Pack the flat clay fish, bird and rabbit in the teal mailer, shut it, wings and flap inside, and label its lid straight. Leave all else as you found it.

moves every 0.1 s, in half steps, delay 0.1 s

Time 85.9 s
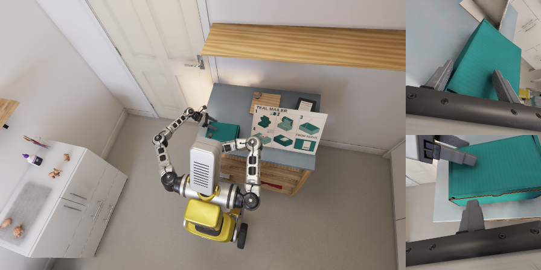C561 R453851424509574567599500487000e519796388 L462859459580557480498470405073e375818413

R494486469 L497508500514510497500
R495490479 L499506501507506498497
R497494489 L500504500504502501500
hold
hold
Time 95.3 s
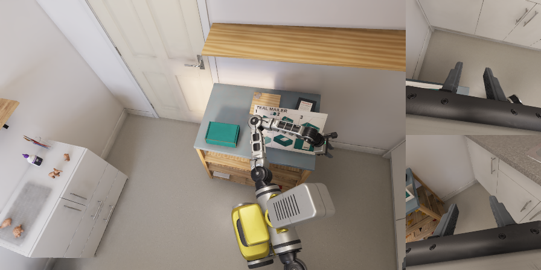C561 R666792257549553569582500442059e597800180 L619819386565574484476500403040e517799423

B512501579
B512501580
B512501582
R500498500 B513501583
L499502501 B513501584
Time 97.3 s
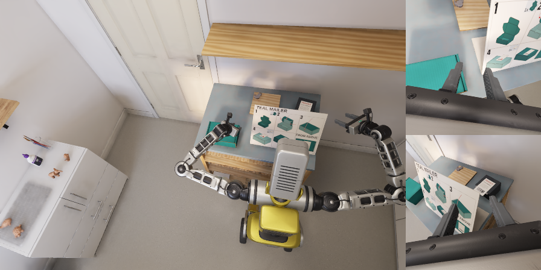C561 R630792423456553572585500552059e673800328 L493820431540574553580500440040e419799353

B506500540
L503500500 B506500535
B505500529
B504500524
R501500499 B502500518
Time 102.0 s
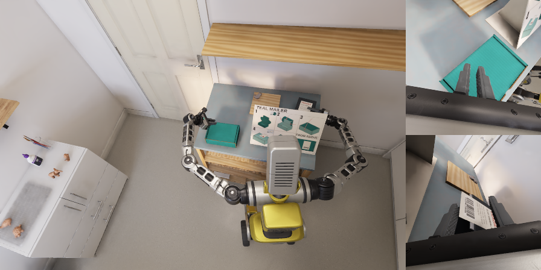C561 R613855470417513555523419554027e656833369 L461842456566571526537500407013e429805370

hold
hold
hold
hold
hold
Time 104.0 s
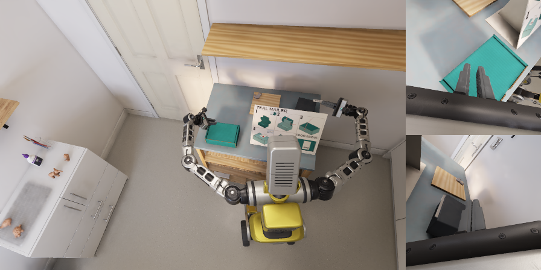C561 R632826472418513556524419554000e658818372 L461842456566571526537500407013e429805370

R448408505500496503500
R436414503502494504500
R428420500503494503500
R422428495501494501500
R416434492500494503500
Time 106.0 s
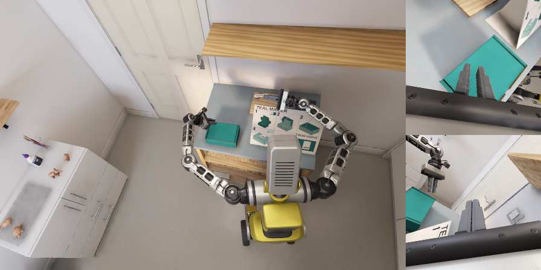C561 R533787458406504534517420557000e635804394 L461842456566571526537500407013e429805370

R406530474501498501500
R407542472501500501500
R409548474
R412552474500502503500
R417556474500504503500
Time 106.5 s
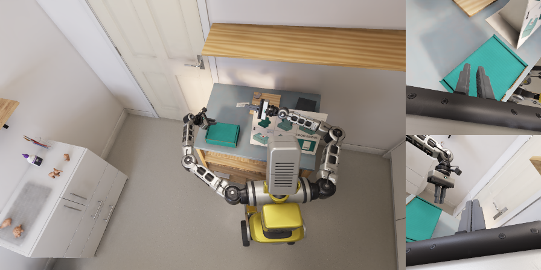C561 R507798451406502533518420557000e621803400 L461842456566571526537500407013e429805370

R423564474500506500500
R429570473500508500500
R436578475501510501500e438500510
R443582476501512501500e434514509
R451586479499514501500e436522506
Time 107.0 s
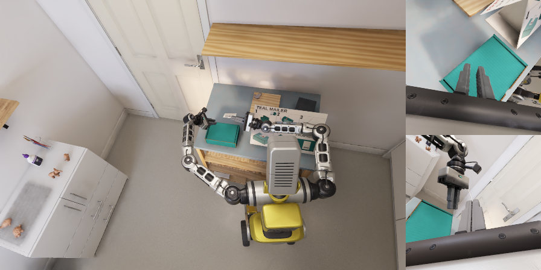C561 R487817444408500539524420555000e603802403 L461842456566571526537500407013e429805370

R461582480500516500500e446528501
R476562485500512500500e458524501
R486540492499508499500e473516499
R493516496
R497508497500502500500
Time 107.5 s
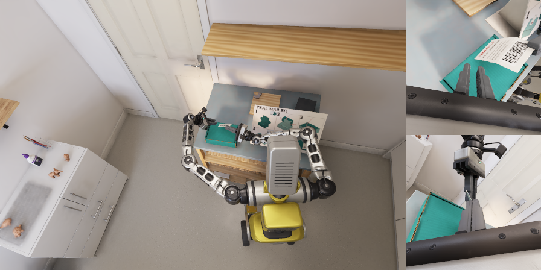C561 R479833440413500549529420553000e594808403 L461842456566571526537500407013e429805370

hold
hold
R503508497500502506500 L507502501
R504520493502504510500 L516506501
R503530494 L526512502
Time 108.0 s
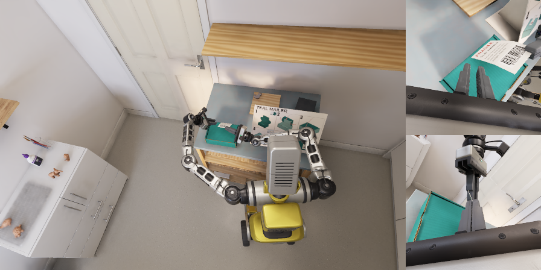C561 R479835439414497550532421552000e594812403 L462842456566571526537500407013e429805370

R498532493 L531514502
R497536486 L541518498
R497536483 L548520493
R495530482 L549524492
R495528482 L548528490
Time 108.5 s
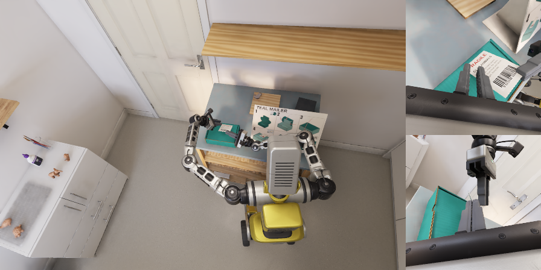C561 R479844436414495551534421551000e592819402 L473847456566571526537500407013e429807370

R495528485 L539530491
R497528489 L525530494
R498524493 L513530495
R500520494 L504530498e501506501
R500510497 L500524500e501502501
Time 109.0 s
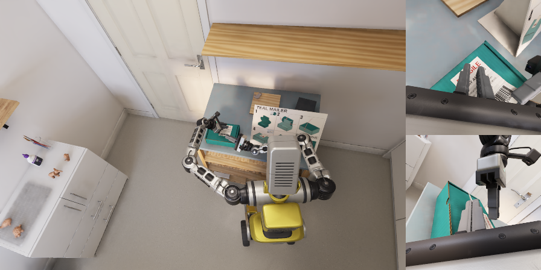C561 R478851433414495551534421551000e591824401 L481855454566571526537500407013e429809369

R500504500 L500518500
R502496504 L500512500
R502490507500500500519
R502492507 L500510500499500501500
R500496503500500500514
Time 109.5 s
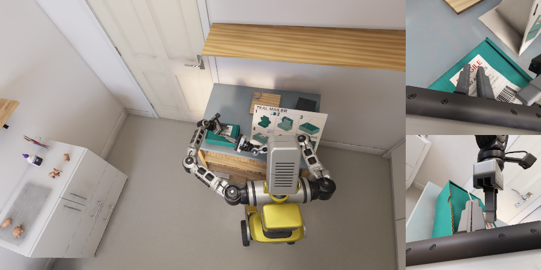C561 R478851433414495551534421551019e591824401 L481857454566570527537500407013e429810369

R500490489
R499480472500500500504
R509474456
R520474447500500500508e519476507 L499508499
R537478447e533478506 L498496496
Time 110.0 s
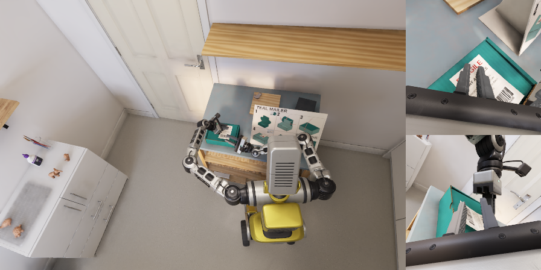C561 R480846426414495551534421551034e594820402 L481857454566570527537501407013e429810369

R550484451500500500506e543482505 L498484490499500501512
R551488458 L494478472
R543490466 L488482452
R529494478 L485496444
R520498488 L487512449
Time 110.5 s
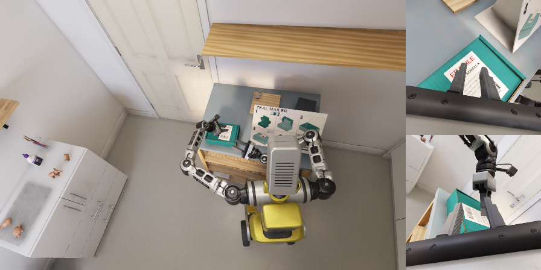C561 R492842414414496551534421551040e604816403 L479854446565571527537501407025e423808361

L492526468
L497530486
R500500500 L500520494
hold
hold
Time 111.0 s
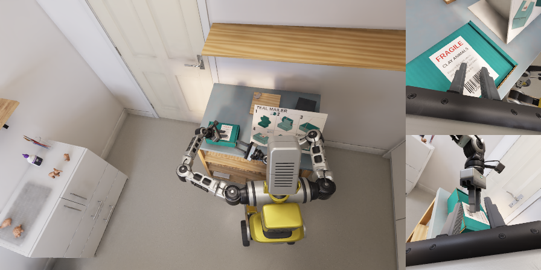C561 R494842413414495551534421551040e605816402 L477858441566570528537501407026e421809357

hold
R499500501 L500502497
L497488497496500502506
L486464500
L470442505500500500517
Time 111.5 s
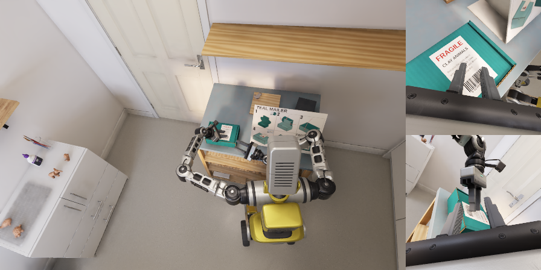C561 R493842413414495551534421551040e605816402 L476854440565571527537500407031e421808356

L451436508e498478496
L437436509500502500512e500476497
L434438509
L438444507500500500504
L452458507
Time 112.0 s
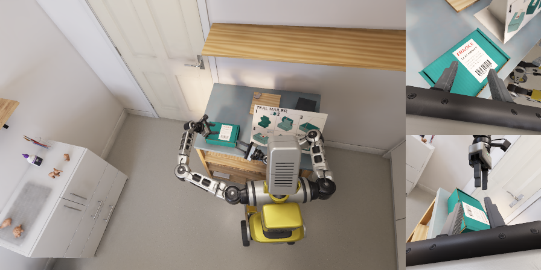C561 R493842413414495551534421551040e605816402 L460837442566571526537500407060e420803356

L470474505
L487488502
hold
hold
hold
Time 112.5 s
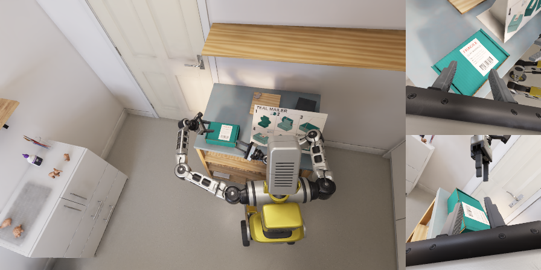C561 R493842413414495551534421551040e605816402 L456834443566571526537500407060e421802356

hold
hold
hold
hold
hold
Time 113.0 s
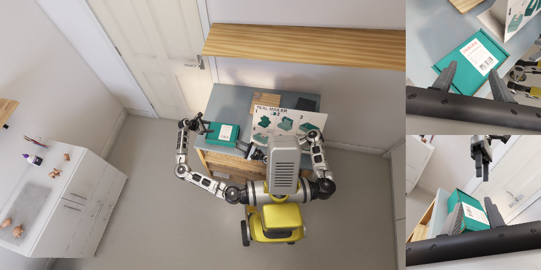C561 R493842413414495551534421551040e605816402 L456834443566571526537500407060e421802356

hold
hold
hold
hold
hold
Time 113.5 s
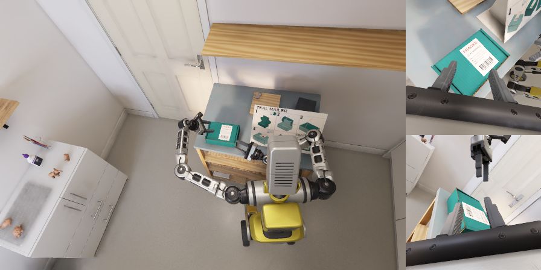C561 R493842413414495551534421551040e605816402 L456834443566571526537500407060e421802356

done
